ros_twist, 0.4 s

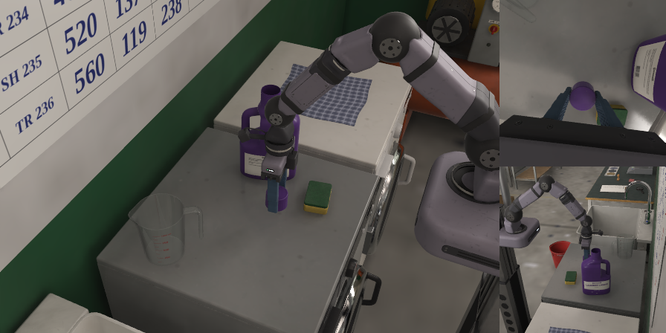R 497 38 84, -1 0 -100, 9 -100 0, 57. Camera 162 958 1053, 31 -69 -66, -91 -41 1

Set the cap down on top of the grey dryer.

twist: {linear: {x: -0.002, y: 0.001, z: -0.131}, angular: {x: -0.01, y: -0.01, z: -0.01}}
gripper: {position: 0.047}
